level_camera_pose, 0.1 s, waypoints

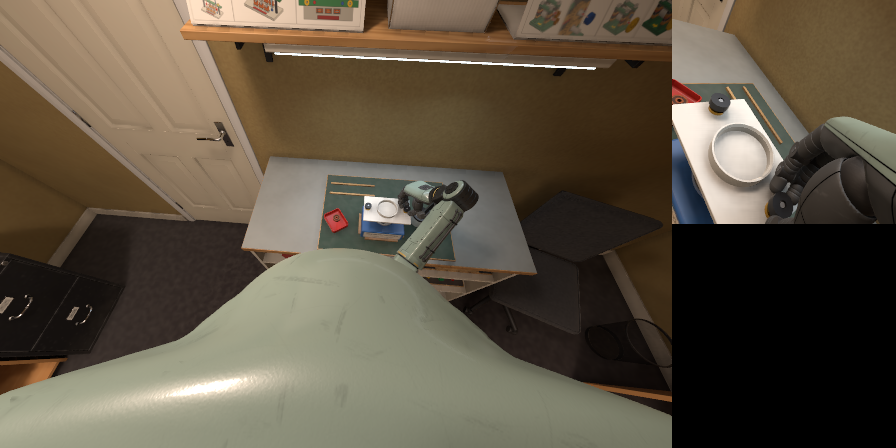R 279 740 468, 0 100 0, -39 0 92, 21, tips 19 36 147, 31 77 150, 8 76 149, -13 52 67. Camera 915, 0 88 47, 100 0 0
R570685367500600500461500592021t500500500i500500500m500500500r500500500

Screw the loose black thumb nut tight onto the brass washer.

R570685367500600500421500561024t501496501i500496500m500502500r500496512
